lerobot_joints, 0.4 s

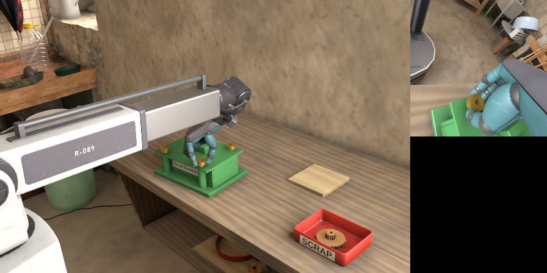R joints 8 86 226 28 -111 -130, 669 -13 105, 0 1 -100, -60 80 0, 21, tips 15 28 122, 24 63 123, 6 64 123, -8 29 64, -17 31 56. Torso joints 659. Base. Camera -257 -791 743, 70 57 -42, 60 -79 -7
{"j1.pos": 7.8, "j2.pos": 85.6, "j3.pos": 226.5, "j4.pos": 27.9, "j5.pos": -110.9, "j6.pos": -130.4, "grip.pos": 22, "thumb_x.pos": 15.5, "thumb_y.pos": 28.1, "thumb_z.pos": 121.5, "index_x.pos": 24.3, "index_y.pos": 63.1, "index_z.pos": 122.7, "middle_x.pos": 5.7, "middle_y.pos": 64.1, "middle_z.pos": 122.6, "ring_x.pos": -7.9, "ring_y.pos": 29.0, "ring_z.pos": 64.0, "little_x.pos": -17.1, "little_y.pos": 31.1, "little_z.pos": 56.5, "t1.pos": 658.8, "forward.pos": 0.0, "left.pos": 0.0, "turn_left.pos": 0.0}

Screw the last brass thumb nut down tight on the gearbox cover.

{"j1.pos": 8.5, "j2.pos": 85.6, "j3.pos": 217.8, "j4.pos": 29.9, "j5.pos": -108.0, "j6.pos": -124.8, "grip.pos": 6, "thumb_x.pos": 17.5, "thumb_y.pos": 50.0, "thumb_z.pos": 113.4, "index_x.pos": 22.3, "index_y.pos": 52.0, "index_z.pos": 119.7, "middle_x.pos": 5.4, "middle_y.pos": 52.5, "middle_z.pos": 117.8, "ring_x.pos": -8.2, "ring_y.pos": 29.3, "ring_z.pos": 62.4, "little_x.pos": -16.4, "little_y.pos": 30.7, "little_z.pos": 57.8, "t1.pos": 658.7, "forward.pos": 0.0, "left.pos": 0.0, "turn_left.pos": 0.0}
